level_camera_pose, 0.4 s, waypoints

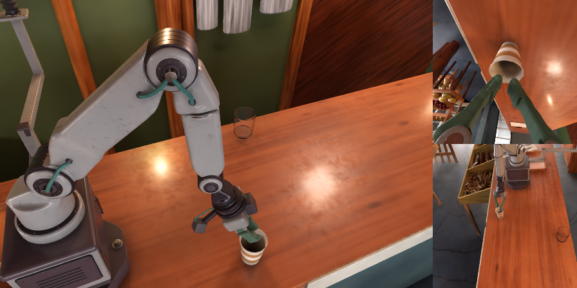R 89 632 387, 44 90 2, -6 0 100, 12. Camera 752, 1 68 74, 100 -1 0
R522658347544590502494500600012

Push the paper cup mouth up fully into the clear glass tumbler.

R524666347543590503493500600012
